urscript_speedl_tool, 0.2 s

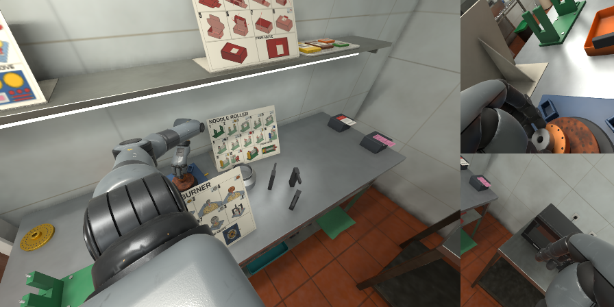R 567 181 -84, 0 100 0, 81 0 58, 96, tips 17 -13 122, 29 106 123, 6 107 125, -18 107 121. L -239 647 564, -1 100 0, 10 0 100, 25, tips 17 -26 124, 25 -68 125, 6 -67 125, -13 -40 66. Base. Head 54 43. Camera 767, 0 68 73, 100 0 0

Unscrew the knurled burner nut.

speedl(in_tool([0.000, 0.000, 0.000, 0.00, 0.00, 0.00]), a=5) # right
rq_move(0) # right
set_thumb([0.000, 0.000, 0.000]) # right
set_index([0.000, 0.000, 0.000]) # right
set_middle([0.000, 0.000, 0.000]) # right
set_ring([0.000, 0.000, 0.000]) # right
speedl(in_tool([0.000, 0.000, 0.001, 0.00, 0.00, -0.25]), a=5) # left
rq_move(206) # left
set_thumb([0.000, 0.009, -0.004]) # left
set_index([-0.002, 0.020, 0.000]) # left
set_middle([0.000, 0.022, 0.000]) # left
set_ring([0.000, 0.000, 0.000]) # left
set_base([0.000, 0.000, 0.00])
set_head([0.00, 0.00])
